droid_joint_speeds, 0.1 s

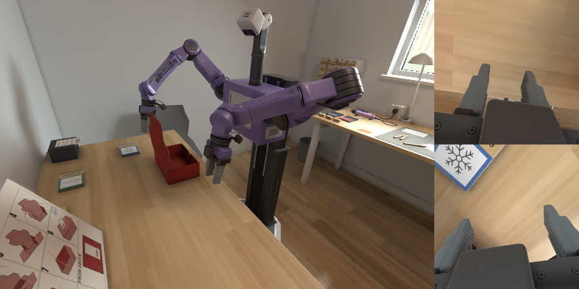R joints 150 29 13 105 -29 -59 78, 516 -296 127, 10 -3 -99, -59 -80 -3, 94. L joints 165 53 15 126 -50 -71 63, 437 292 147, 17 0 -98, -1 -100 -1, 44. Torso joints 684. Base. Camera 738 818 579, -46 -77 -45, -87 50 3

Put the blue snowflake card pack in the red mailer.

[-0.65, -0.30, 0.02, -0.98, 0.65, -0.32, 0.86, 0.00, -0.02, 0.00, 0.00, 0.00, -0.02, 0.02, 0.00, 0.54, 0.005, 0.000, 0.000, 0.00]
